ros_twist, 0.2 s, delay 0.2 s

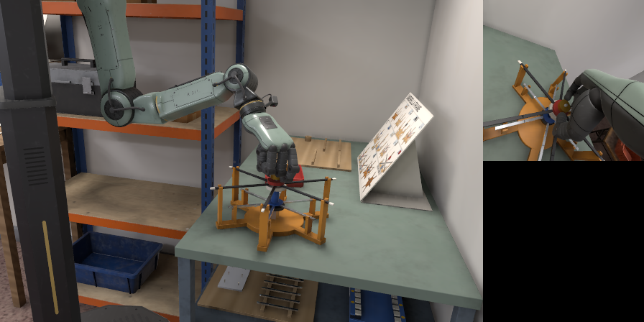R 387 -386 116, 0 -4 -100, 10 -99 4, 20, tips 22 29 129, 23 82 130, 8 53 85, -14 49 76. Base. Camera -128 -1138 470, 46 83 -32, 88 -48 3

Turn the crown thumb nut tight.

twist: {linear: {x: -0.045, y: -0.111, z: -0.006}, angular: {x: 0.00, y: 0.00, z: 0.13}}
gripper: {position: 0.020}
thumb: {thumb_x: 0.000, thumb_y: 0.000, thumb_z: 0.000}
index: {index_x: 0.000, index_y: 0.000, index_z: 0.000}
middle: {middle_x: 0.000, middle_y: 0.000, middle_z: 0.000}
ring: {ring_x: 0.000, ring_y: 0.000, ring_z: 0.000}
cmd_vel: {linear: {x: 0.000, y: 0.000}, angular: {z: 0.00}}
